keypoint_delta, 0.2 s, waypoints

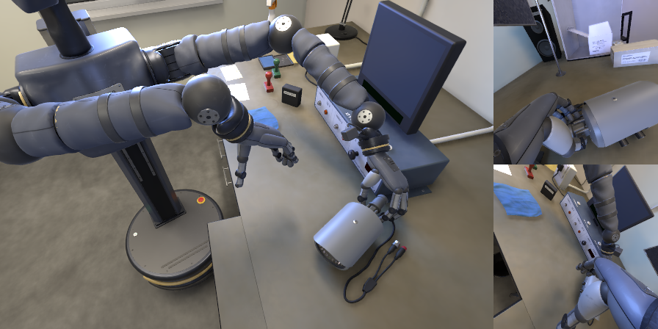R 5 423 365, 3 98 -20, 78 11 62, 96, tips 15 -12 123, 21 106 124, 4 106 125, -13 107 122, -28 104 102. L 266 552 331, -25 89 -37, -64 13 75, 35, tips 16 -21 124, 21 -70 125, 4 -71 125, -12 -70 122, -27 -73 109. Camera 607, -5 74 67, 100 6 0

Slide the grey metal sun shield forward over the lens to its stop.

R503502502t500500500 L499501502511497484491500509t499501500i500505500m500504500r500506500l500505500
